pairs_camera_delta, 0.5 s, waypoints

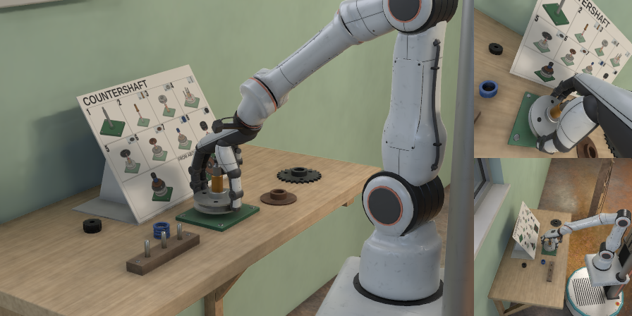R -44 86 1752, 1 96 29, -64 -22 74, 100, tips 21 5 177, 34 126 178, 9 127 178, -14 61 79, -32 60 72. Base. Camera 652, -2 -95 -30

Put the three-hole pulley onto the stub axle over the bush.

position x=+2 y=+6 z=+0 rotation rx=+0.1 ry=+0.0 rz=+0.1 grip=+12 thumb thumb_x=+0 thumb_y=-7 thumb_z=+0 index index_x=+0 index_y=+8 index_z=+0 middle middle_x=+0 middle_y=+8 middle_z=+0 ring ring_x=-1 ring_y=+0 ring_z=+2 little little_x=+1 little_y=+0 little_z=+0
